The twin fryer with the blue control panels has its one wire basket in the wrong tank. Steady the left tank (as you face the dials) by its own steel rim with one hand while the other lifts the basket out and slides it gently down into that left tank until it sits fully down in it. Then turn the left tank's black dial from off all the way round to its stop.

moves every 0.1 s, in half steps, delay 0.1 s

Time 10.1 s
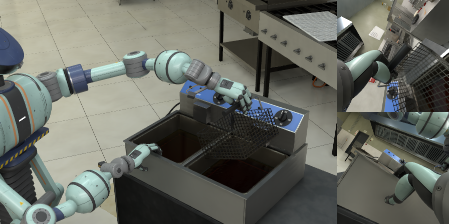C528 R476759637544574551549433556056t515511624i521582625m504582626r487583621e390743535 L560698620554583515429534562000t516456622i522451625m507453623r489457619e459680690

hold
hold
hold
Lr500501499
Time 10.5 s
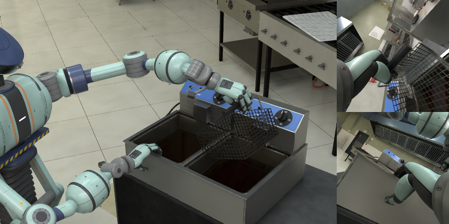C528 R476759637544574551549433556056t515511624i521582625m504582626r487583621e390743536 L560698620554583515429534562000t516456622i522451625m507453623r489457619e459680690

Rr501492500
Ri500487499
hold
Rr501493499
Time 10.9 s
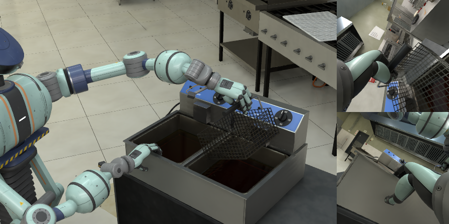C528 R476759637544574551549433556056t515511624i521582625m504582626r488582622e390743536 L560698620554583515429534562000t516456622i522451625m507453623r489458618e459680690

hold
hold
hold
Rr500493499
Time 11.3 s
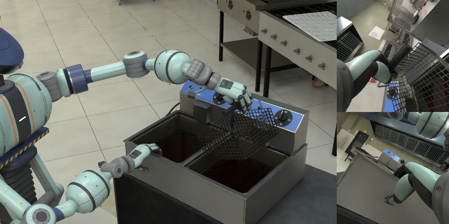C528 R476759637544574551549433556056t515511624i521582625m504582626r488582622e390743536 L560698620554583515429534562000t516456622i522451625m507453623r488458618e459680690

hold
hold
Ri499487500
hold
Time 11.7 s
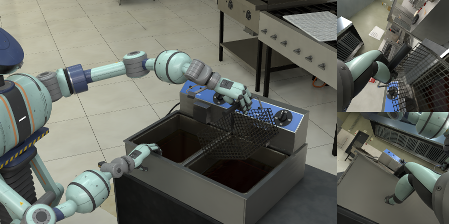C528 R476759637544574551549433556056t515511624i521582625m504582626r488582622e390743536 L560698620554583515429534562000t516456622i522451625m507453623r488458618e459680690

hold
Ri500486499r500493499
hold
hold
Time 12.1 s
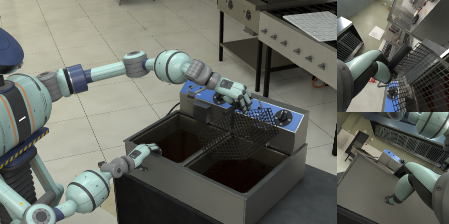C528 R475759637544574551549433556057t515511624i521583626m504582626r487583622e390743535 L560698620554583515429534562000t516456622i522451625m507453623r488458618e459680690

Rr501494499
Lt505465480
hold
Ri500485498
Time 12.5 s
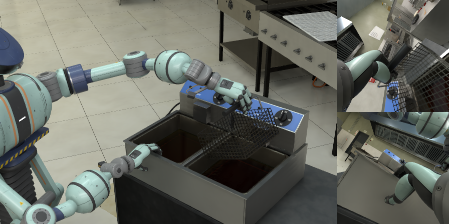C528 R476759637544574551549433556057t515511624i521583626m504582626r488583622e390743535 L560698620554583515429534562000t516456623i522451625m507453623r488458618e459680690

Lt505465479
L490494498
L478494509
L461492526
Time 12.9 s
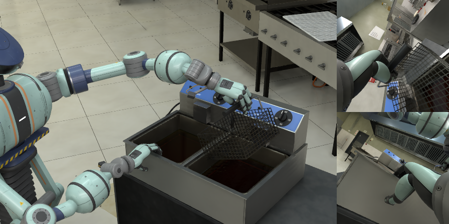C528 R476759637544574551549433556056t515511624i521582625m504582626r488583621e390743536 L560698620554583515429534562000t516456623i522451625m507453623r488458618e459680690

L442490545500498500500
L429490560500496500500
Rr500494499 L419492568500496500500
L413496572500496502500
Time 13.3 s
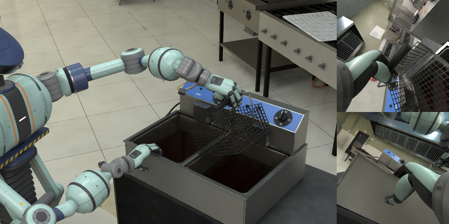C528 R476759637544574551549433556056t515511624i521582625m504582626r488583621e390743536 L551698629554583516429535561000t516456623i522451625m507453623r488458618e455681703

L411500572500496502500
L411506574
L411514572502498502500
L411520572502498502500
